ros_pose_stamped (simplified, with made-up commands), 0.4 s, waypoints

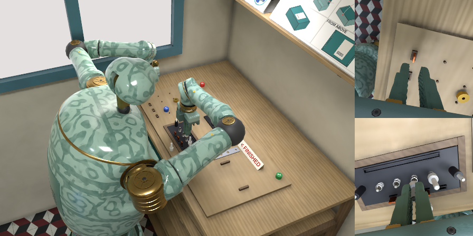R 416 120 76, 0 0 -100, 1 -100 0, 6. L 368 449 73, -1 -1 -100, 100 0 -1, 16. Base. Camera -89 -834 1080, 33 68 -65, 91 -41 2
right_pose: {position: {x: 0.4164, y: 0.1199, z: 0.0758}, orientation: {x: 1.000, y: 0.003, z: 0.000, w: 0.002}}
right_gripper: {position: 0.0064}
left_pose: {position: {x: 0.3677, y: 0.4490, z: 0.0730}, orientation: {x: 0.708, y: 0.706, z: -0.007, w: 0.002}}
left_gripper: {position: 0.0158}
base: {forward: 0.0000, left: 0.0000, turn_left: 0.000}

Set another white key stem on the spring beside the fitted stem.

right_pose: {position: {x: 0.4165, y: 0.1196, z: 0.0760}, orientation: {x: 1.000, y: 0.003, z: 0.000, w: 0.002}}
right_gripper: {position: 0.0000}
left_pose: {position: {x: 0.3676, y: 0.4553, z: 0.0674}, orientation: {x: 0.707, y: 0.707, z: -0.005, w: 0.001}}
